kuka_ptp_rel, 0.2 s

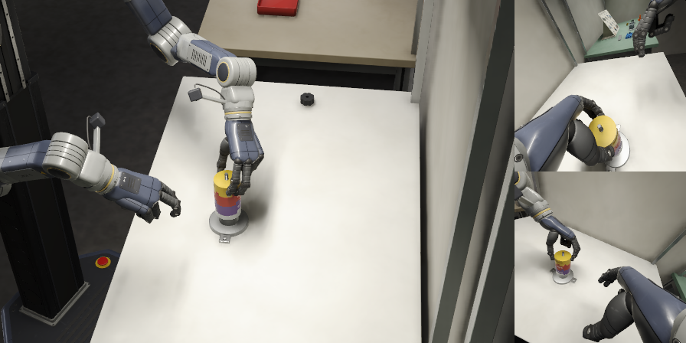R joints 63 21 -52 108 48 -89 -10, 440 -194 200, -11 31 -95, 94 35 0, 84, tips 15 -2 124, 24 96 125, 7 96 126, -10 40 66, -21 40 59. L joints 24 29 -50 82 45 -66 -6, 502 6 127, -18 -27 -95, -81 59 -1, 50, tips 15 -10 124, 24 -75 126, 6 -76 125, -10 -43 56, -22 -42 51. Torso joints 740. Base. Camera 1199 -1140 1357, -36 65 -67, 88 47 -1

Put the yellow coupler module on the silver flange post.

R: PTP_REL {A1 -0.09, A2 0.09, A3 0.01, A4 -0.10, A5 0.02, A6 0.06, A7 0.06}
L: PTP_REL {A1 -0.05, A2 0.01, A3 0.03, A4 -0.20, A5 0.05, A6 0.11, A7 -0.11}
L: GRIP(36.1)
L: SET_thumb({thumb_x -1.1, thumb_y 12.0, thumb_z 1.1})
L: SET_index({index_x 0.5, index_y -5.8, index_z 0.8})
L: SET_middle({middle_x -0.4, middle_y -4.4, middle_z 0.4})
